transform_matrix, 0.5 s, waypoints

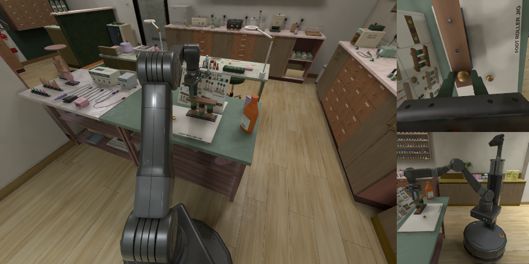R 582 -429 152, 0 0 -100, -52 85 0, 33. Base. Head -32 43. Camera -97 -45 594, 62 -38 -68, -52 -85 0
matrix: -0.852 -0.523 -0.001 0.582 -0.523 0.852 0.004 -0.429 -0.001 0.004 -1.000 0.152; gripper: 0.033
base: 0.000 0.000 0.000
head: -0.550 0.750

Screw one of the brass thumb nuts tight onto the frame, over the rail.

matrix: -0.852 -0.524 0.004 0.582 -0.524 0.852 0.001 -0.430 -0.004 -0.001 -1.000 0.152; gripper: 0.019
head: -0.548 0.751
